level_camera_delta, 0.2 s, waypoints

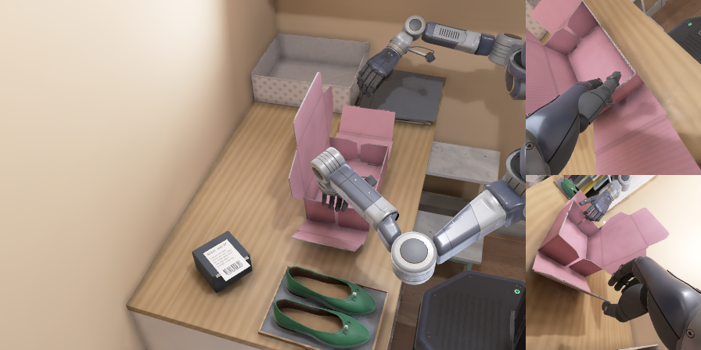R 257 1036 1453, -46 89 -8, -53 -34 -78, 29, tips 15 25 125, 21 70 126, 4 69 125, -13 67 121, -28 68 110. L 104 1122 990, -11 95 -30, -32 -32 -89, 0, tips 64 -96 80, 23 -81 105, 4 -84 111, -13 -79 106, -32 -68 91. Base. Camera 2009, -6 69 72, 100 9 0

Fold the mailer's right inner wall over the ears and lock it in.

R499504505497502502497t500500500i500498500m500499500r500499500l500498500 L501507498497501500500i501497502r500499501l500500500
